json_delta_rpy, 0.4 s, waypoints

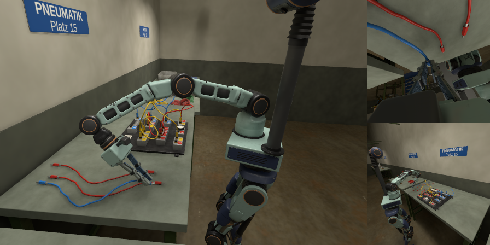R 345 411 951, -63 -21 -75, 23 -97 8, 12. Base. Camera -15 942 1445, 35 -86 -38, -92 -39 4

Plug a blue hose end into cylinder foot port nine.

{"arm": {"position": {"x": 62.0, "y": -65.8, "z": 60.8}, "rotation": {"roll": -9.1, "pitch": -13.6, "yaw": -5.3}, "grip": 0.00}, "base": {"forward": 0.0, "left": -0.1, "turn_left": 0.0}}
